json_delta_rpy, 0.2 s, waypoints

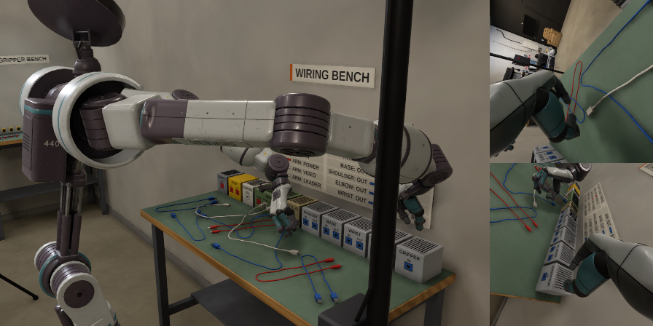R 762 -584 206, 37 -10 -92, 27 96 0, 14, tips 21 34 153, 23 83 155, 8 54 93. L 631 -214 77, 26 -50 -83, 87 50 -3, 14, tips 24 -34 133, 26 -83 135, 9 -55 93. Base. Camera -370 -1276 739, 58 77 -27, 80 -60 -2

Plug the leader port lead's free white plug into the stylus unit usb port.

{"right": {"position": {"x": 0.7, "y": 0.3, "z": -0.3}, "rotation": {"roll": 0.2, "pitch": -0.4, "yaw": 0.0}, "thumb": {"thumb_x": 0.0, "thumb_y": 0.5, "thumb_z": 0.0}, "index": {"index_x": -0.1, "index_y": -0.1, "index_z": -0.1}, "middle": {"middle_x": -0.2, "middle_y": 0.2, "middle_z": -0.5}}, "left": {"position": {"x": -0.4, "y": -7.2, "z": -6.0}, "rotation": {"roll": 0.3, "pitch": -0.2, "yaw": -0.8}, "thumb": {"thumb_x": 0.9, "thumb_y": -0.2, "thumb_z": -0.1}, "index": {"index_x": -0.3, "index_y": 0.1, "index_z": 0.0}, "middle": {"middle_x": 0.2, "middle_y": -0.2, "middle_z": -0.9}}, "base": {"forward": -0.4, "left": -0.7, "turn_left": 0.0}}
